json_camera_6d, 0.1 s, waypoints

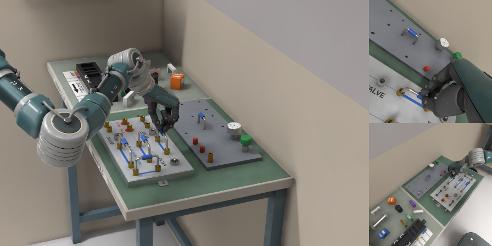R -60 8 1670, -3 89 45, 93 -14 34, 0, tips 15 39 124, 24 52 126, 7 53 126, -10 40 66, -21 39 60. Base. Camera 840, 2 -89 -45
{"arm": {"position": [-0.060, 0.008, 1.670], "rotation": [-0.366, -0.429, 0.826, 0.930, -0.137, 0.341], "gripper": 0.000, "thumb": [0.015, 0.039, 0.124], "index": [0.024, 0.052, 0.126], "middle": [0.007, 0.053, 0.126], "ring": [-0.010, 0.040, 0.066], "little": [-0.021, 0.039, 0.060]}, "base": [0.000, 0.000, 0.000]}

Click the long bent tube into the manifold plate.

{"arm": {"position": [-0.060, 0.009, 1.670], "rotation": [-0.365, -0.430, 0.826, 0.930, -0.134, 0.341], "gripper": 0.000, "thumb": [0.015, 0.043, 0.124], "index": [0.023, 0.050, 0.126], "middle": [0.007, 0.054, 0.125], "ring": [-0.010, 0.040, 0.066], "little": [-0.021, 0.039, 0.060]}, "base": [0.000, -0.001, -0.001]}
